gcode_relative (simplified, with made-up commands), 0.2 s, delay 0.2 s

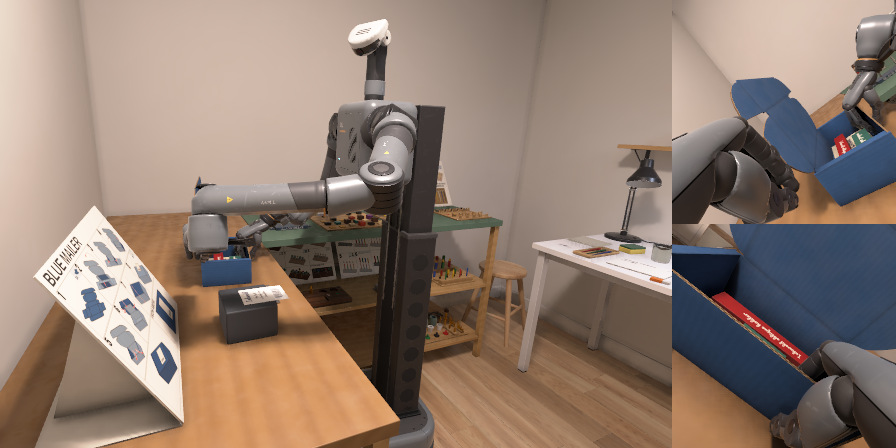R 441 -65 17, 11 0 -99, 99 0 11, 0, tips 16 39 123, 24 52 124, 6 53 124, -13 53 120. L 565 222 134, 10 -53 -84, -17 82 -54, 0, tips 16 -40 123, 24 -52 125, 6 -50 124, -13 -51 121. Base. Camera 520 1146 452, -29 -92 -25, -95 29 4

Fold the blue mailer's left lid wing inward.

T2 G91 G1 X4.5 Y-25.0 Z-4.6 A-2.2 B-0.4 C-2.4 S0.0
M100 (base) -0.1 0.0 -0.1
